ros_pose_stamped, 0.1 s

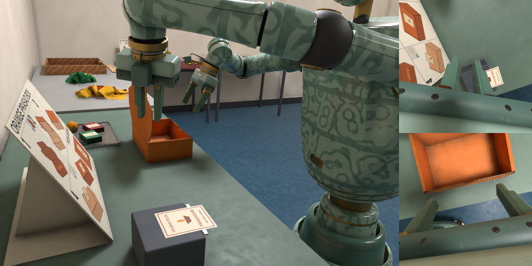R 472 -313 156, 45 1 -89, 15 -99 7, 101. L 658 107 252, -3 -23 -97, -89 45 -8, 24. Base. Camera 717 711 428, -25 -91 -34, -97 25 4
right_pose: {position: {x: 0.4717, y: -0.3127, z: 0.1557}, orientation: {x: 0.970, y: 0.079, z: 0.231, w: 0.016}}
right_gripper: {position: 0.1010}
left_pose: {position: {x: 0.6580, y: 0.1068, z: 0.2521}, orientation: {x: 0.517, y: -0.848, z: 0.091, w: 0.073}}
left_gripper: {position: 0.0243}
base: {forward: 0.0000, left: 0.0000, turn_left: 0.000}

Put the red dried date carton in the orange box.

right_pose: {position: {x: 0.4718, y: -0.3128, z: 0.1556}, orientation: {x: 0.970, y: 0.079, z: 0.231, w: 0.015}}
left_pose: {position: {x: 0.6580, y: 0.1064, z: 0.2521}, orientation: {x: 0.517, y: -0.848, z: 0.091, w: 0.073}}
base: {forward: -0.0018, left: -0.0397, turn_left: 0.039}
